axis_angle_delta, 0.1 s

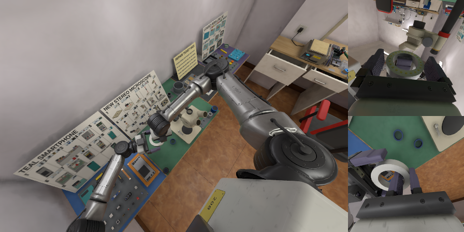R 377 -144 218, 0 0 -100, -48 -87 0, 19. L 397 -108 199, -47 -88 -5, 88 -48 0, 94. Base. Camera 203 -47 832, 31 -34 -89, -74 -68 0

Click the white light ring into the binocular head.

right position: 0.0 0.0 0.0; gripper: 0.9
left position: 0.0 0.0 0.0; rotation: 0.76 0.66 -0.01 0.2; gripper: 7.0
base: 0.0 0.0 0.0
